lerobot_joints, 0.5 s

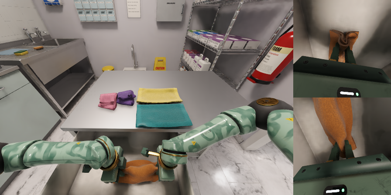R joints 99 25 -118 126 -139 71 -1, 356 -55 686, 0 16 -99, 100 0 0, 17. L joints 71 44 -89 132 84 -94 26, 351 109 688, -1 -19 -98, 100 0 -1, 17. Torso joints 181. Base. Head 0 40. Camera 225 0 1222, 77 0 -64, 0 -100 0
{"right_j1.pos": 98.7, "right_j2.pos": 24.7, "right_j3.pos": -118.4, "right_j4.pos": 125.8, "right_j5.pos": -138.6, "right_j6.pos": 71.4, "right_j7.pos": -0.9, "right_grip.pos": 15, "left_j1.pos": 70.5, "left_j2.pos": 43.6, "left_j3.pos": -89.5, "left_j4.pos": 131.7, "left_j5.pos": 83.5, "left_j6.pos": -93.7, "left_j7.pos": 26.1, "left_grip.pos": 15, "t1.pos": 180.9, "forward.pos": 0.0, "left.pos": 0.0, "turn_left.pos": 0.0, "pan.pos": 0.0, "tilt.pos": 39.9}

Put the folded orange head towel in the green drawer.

{"right_j1.pos": 98.5, "right_j2.pos": 24.6, "right_j3.pos": -118.5, "right_j4.pos": 125.3, "right_j5.pos": -138.7, "right_j6.pos": 71.3, "right_j7.pos": -1.0, "right_grip.pos": 10, "left_j1.pos": 70.2, "left_j2.pos": 43.3, "left_j3.pos": -89.5, "left_j4.pos": 131.1, "left_j5.pos": 83.2, "left_j6.pos": -93.4, "left_j7.pos": 25.7, "left_grip.pos": 10, "t1.pos": 180.7, "forward.pos": 0.0, "left.pos": 0.0, "turn_left.pos": 0.0, "pan.pos": 0.0, "tilt.pos": 39.9}
